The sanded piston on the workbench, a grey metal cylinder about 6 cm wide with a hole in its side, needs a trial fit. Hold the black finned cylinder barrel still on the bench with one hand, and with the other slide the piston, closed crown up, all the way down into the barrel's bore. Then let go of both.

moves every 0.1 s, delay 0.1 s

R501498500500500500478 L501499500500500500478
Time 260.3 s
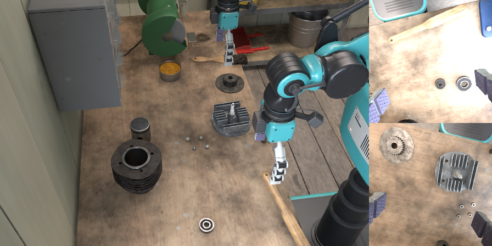C547 R529691504500600500513500401116e622581503 L546685393500600500513500401116e641579410

R498500498500500501500 L496500501501502502500
R493504494499500503500 L488502502502505505500
R485508489499500506500 L477505504505508509500
R478512484499499509500 L467507505506511513500
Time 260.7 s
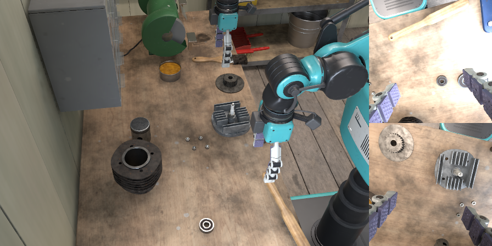C547 R528692502498600500513500401094e622581503 L544686394497600502510502401094e640579410

R473514481498499511500 L461509506508514515500
R471515480498499512500 L458509507508515516500
R471515480498499512500 L457510508508516517500
R471515480498499512500 L456509508508515517500
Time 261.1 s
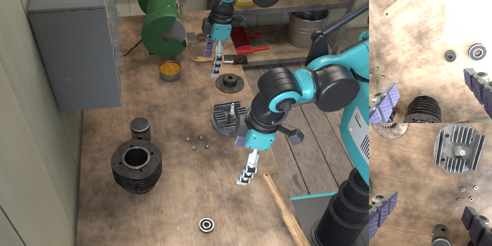C547 R518697496486599498514500401094e618583502 L530690396482598512493511401094e635581408

R471515480498500512500 L457509507509515517500
R471515480498500512500 L457509507509515517500
R471515480498499512500 L457509508509516517500
R472515480498499512500 L457510508508516517500
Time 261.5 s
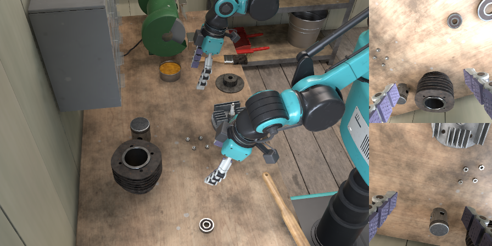C547 R508703489473596496515500401094e612586500 L515693399467590527472518406094e626585405

R471515481498499513500 L457510508508515518500
R471516481498499513500 L458510509509515517500
R471516482498499512500 L458510509509515517500
R471516482498499512500 L458510509509516517500
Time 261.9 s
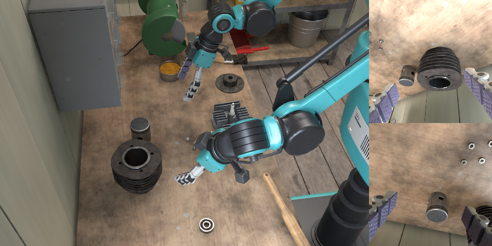C547 R497709483459591493516500401094e605590497 L500697402457579543452519415094e614592400

R471517482498499512500 L459511511509516517500
R472517482498500512500 L460512512509515517500
R472517484498500512500 L461513514508515517500
R471518484497499512500 L462514515508515517500
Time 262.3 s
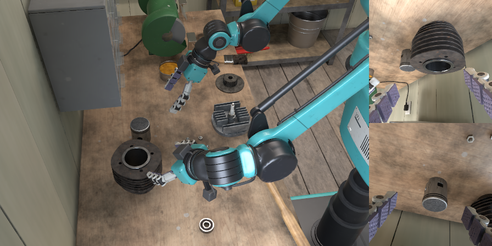C547 R487716476447584491517500401094e597596494 L485702405452565559433516427094e602604395

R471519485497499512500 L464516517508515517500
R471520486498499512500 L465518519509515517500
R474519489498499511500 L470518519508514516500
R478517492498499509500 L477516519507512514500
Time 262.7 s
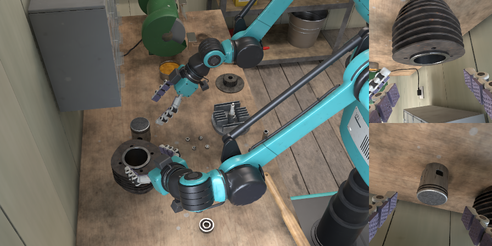C547 R476723471436576489517500402094e588604491 L472708411453549573419508442094e590622391

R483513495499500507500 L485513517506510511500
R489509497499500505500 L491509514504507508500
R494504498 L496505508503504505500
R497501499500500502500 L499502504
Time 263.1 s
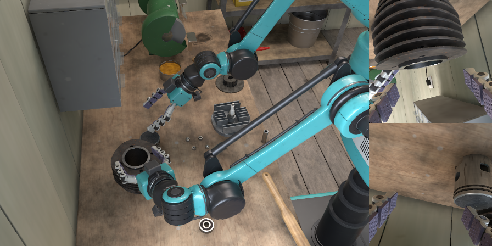C547 R470728469430570487518500402094e582611490 L467713416456539581412501452094e583638390

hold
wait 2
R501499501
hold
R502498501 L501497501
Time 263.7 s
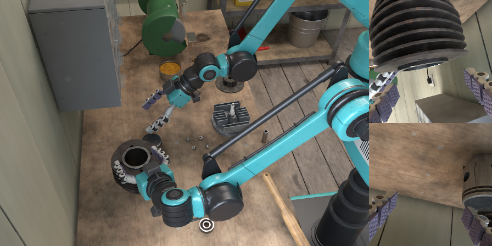C547 R470728469429570487518500402094e581613490 L466714417456537582412500453094e582640390

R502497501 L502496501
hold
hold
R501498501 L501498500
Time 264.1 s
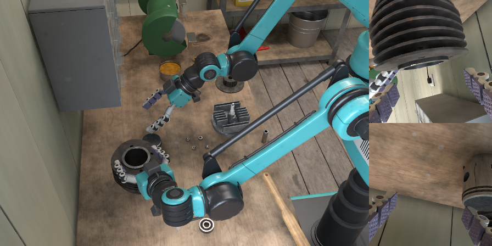C547 R470728469429570487518500402094e582612490 L467713417456537582412500453094e582640391

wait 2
R506498493
R511497485
R517497475
R520496470
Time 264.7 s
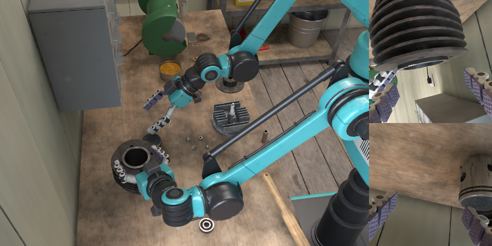C547 R471728467429570487518500402094e582612489 L466713417456537582412500453094e582640391

R521496468
R521496468
R518497474
R513497481
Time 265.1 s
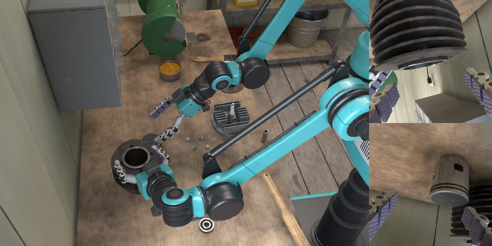C547 R478727457429569488518500402094e585610483 L466713417456537582412500453094e582640391

R508498490
hold
hold
hold
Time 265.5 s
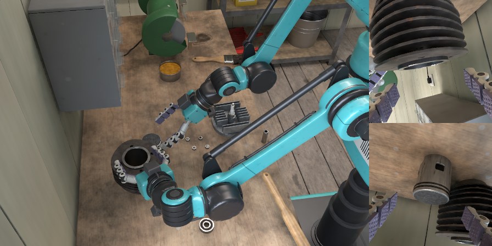C547 R481727451429570488518500402094e586609480 L466713417456537582412500453094e582640391

R500498502500495500500 L501499503
R499499504500489500500 L501500505
R497500505499483500500 L501502508
R496501506499479500500 L501503509
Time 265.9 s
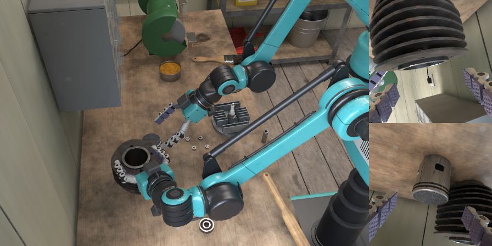C547 R481727451430570486521501402094e586609481 L466713417456537582412500453094e582640391

R494502505499477500500 L500504509
R493503503500476500500 L500505508
R492506501500476501500 L499505507
R490508499500477501500 L499505507
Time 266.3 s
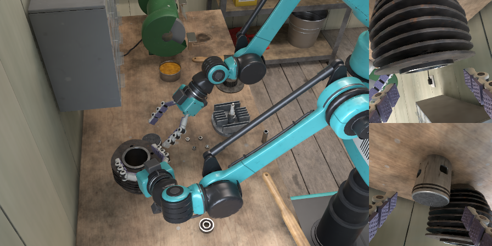C547 R479728453437570467547500411094e583611488 L466715420456537582412500453094e582641392

R490508497499478501500 L499505506
R491508495499481500500 L499504505
R493507495500486500500 L499503503
R496505496500491500500 L500501502
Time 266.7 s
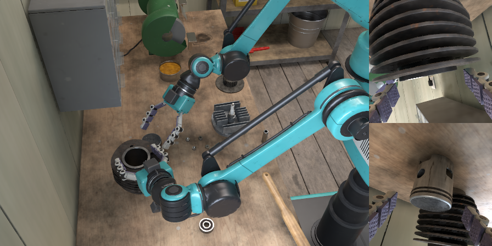C547 R475732452447569451568500426094e578617493 L466718422456537582412500453094e581642393

R498502497500495500500
R500500499 L501499501
hold
R501499501500500500460 L501499501500500500474
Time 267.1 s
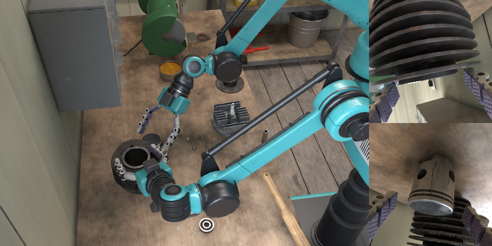C547 R474733451452570447574500432094e576620494 L465718422456537582412500453094e581643393

R501499501500500500460
R501498500500500500460
R501498500
R501498500500500500473 L501498500
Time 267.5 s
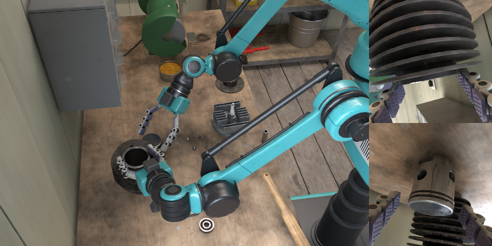C547 R474734451452570447574500433077e576620494 L465718423456537582412500453079e581643393

hold
hold
hold
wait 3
R501489503
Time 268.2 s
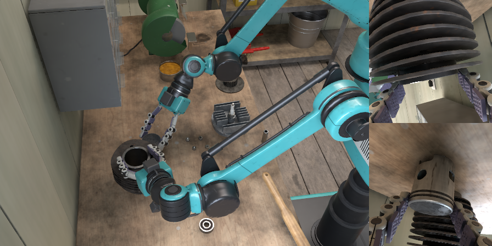C547 R474733451452569447574500433061e576620494 L465718423456537582412500453079e581643393

R502477506
R504460509500503500500
R506447510500506501500
R506440509500512501500
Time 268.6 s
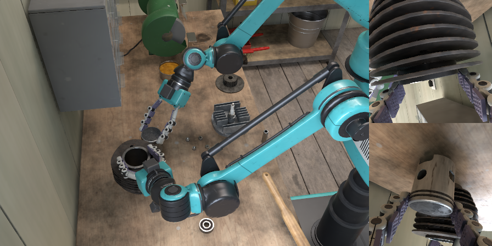C547 R475725453451570448573500431061e579616495 L465718423456537582412500453079e581643393

R505439506500517501500
R504439502499520501500
R503440498499521501500
R499444489499522501500
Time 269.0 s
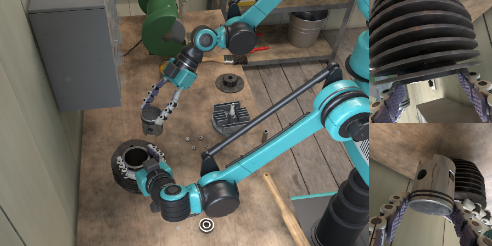C547 R476705455442570459558500419061e591601494 L465718423456537582412500453079e581643393

R496450478500522501500
R491463465500522501500
R487476454500522501500
R484488448499522501500
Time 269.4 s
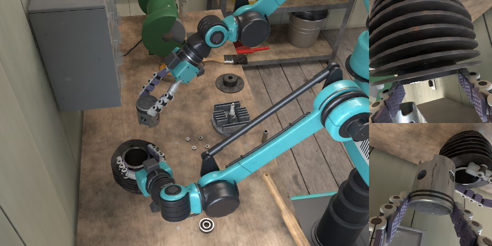C547 R474690447433570475535500406061e602593489 L465718423456537582412500453079e581644393

R483495446499521501500
R485504450499515501500
R488512458
R493520472
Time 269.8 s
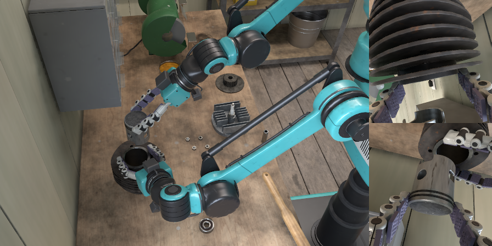C547 R468690429429570491514500401061e599598478 L465718423456537582412500453079e581643393

R497524486
R500523495
R501518499500500500500
R501511500
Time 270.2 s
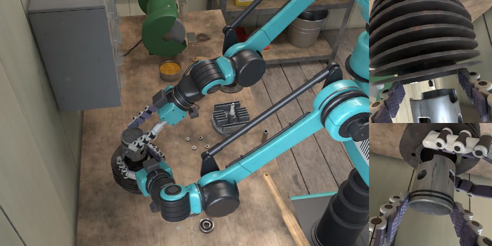C547 R466698424429569491513500401061e594605472 L465718423456537582412500453079e581643393

R501506501
hold
R501499501
hold
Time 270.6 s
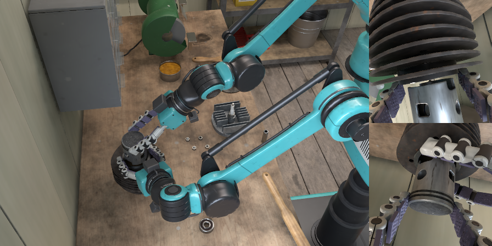C547 R466701424429570491512500401061e593606472 L465718423456537582412500453079e581643393

hold
hold
hold
R502497501
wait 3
R501499502
R501500502
R501501502
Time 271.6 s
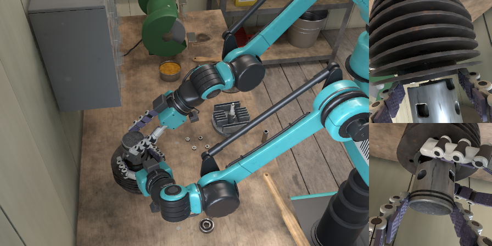C547 R466701424429570491512500401061e593606472 L465718423456537582412500453079e581643393

R501503501
R501504501
R501503500
hold
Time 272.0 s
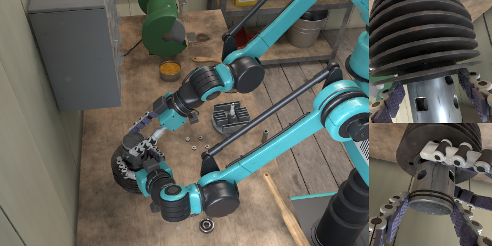C547 R466703424429570491512500401061e592607471 L465718423456537582412500453079e581643393

hold
R502498501
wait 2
R501505501
R501514501
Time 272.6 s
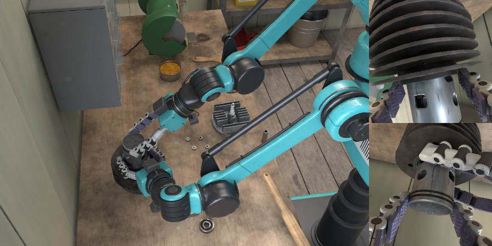C547 R466703424429570491512500401061e592607471 L465718423456537582412500453079e581643393

R501522501
R501525501
R502522501
R501516501500500500511
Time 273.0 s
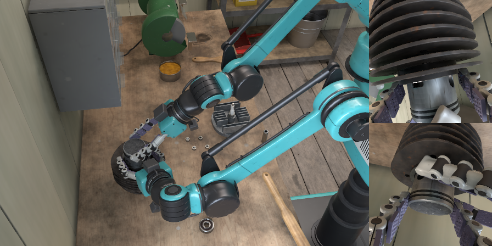C547 R466709424429569491512500401061e589611470 L465718423456537582412500453079e581643393

R501508501
hold
hold
hold
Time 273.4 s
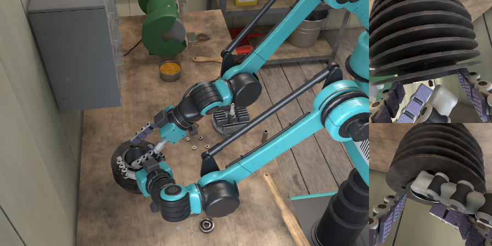C547 R466715424428569491512500401072e588614469 L465718423456537582412500453079e581643393

hold
R502487501 L501498500500500500515
R503475501500500499500
R507466501500500495500 L502494498
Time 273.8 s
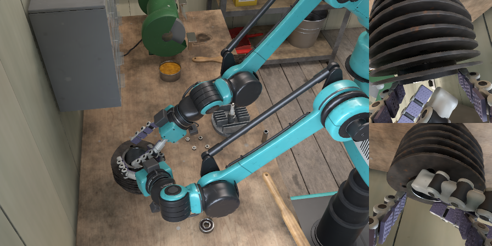C547 R466713424429569491512500401072e588613469 L465718422456537582412500453082e581643393

R511462502501500490500 L505488495
R516462503502500486500 L509479487
R521464504502500484500 L514473478
R525467504502500483500 L517471471
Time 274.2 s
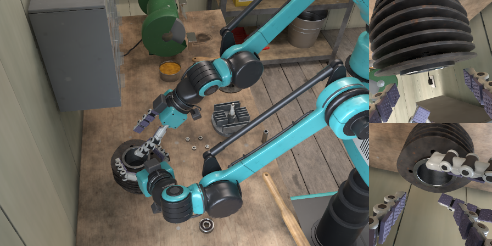C547 R470701424438578492512500401072e593606472 L467714419456537582412500453094e582641392

R527469504502500484500 L519472468
R525473503502500486500 L517475470
R521478503501500488500 L515479474
R516483503501500491500 L512483481
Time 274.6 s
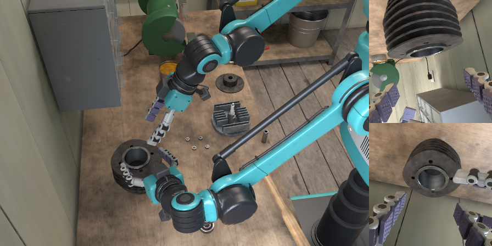C547 R478692425451587494512500401072e597600475 L472707410456537582412500453094e586632388

R511488503501500494500 L509488486
L506492493
R504496501500500498500
hold
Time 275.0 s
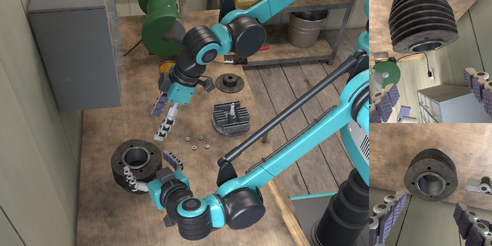C547 R482688426459591495512501401072e599599475 L475702404456537582412500453094e588629385

hold
hold
hold
hold
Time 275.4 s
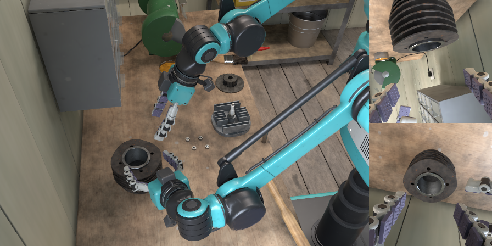C547 R482688425460592495512500401072e599599475 L475702404456537582412500453094e589629385

L501498502
hold
hold
L501498502
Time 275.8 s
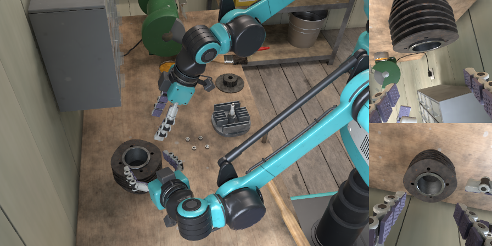C547 R482688425460592495512500401072e599599475 L475702404456537582412500453094e588629385

done
